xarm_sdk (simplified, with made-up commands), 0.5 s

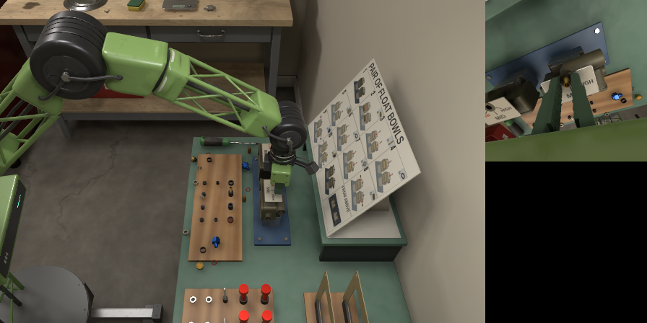R 972 -99 1015, 0 0 -100, -32 -95 0, 16. Base. Camera 740 -722 1866, 14 65 -75, 98 -20 1
arm.set_servo_cartesian([972.2, -99.3, 1014.5, -179.9, -0.2, -18.6])
arm.set_gripper_position(128)
base.move(0.0, 0.0, 0.0)

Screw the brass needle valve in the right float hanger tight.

arm.set_servo_cartesian([972.1, -99.3, 1014.3, -179.9, 0.0, -15.9])
arm.set_gripper_position(12)
base.move(0.1, 0.0, 0.0)
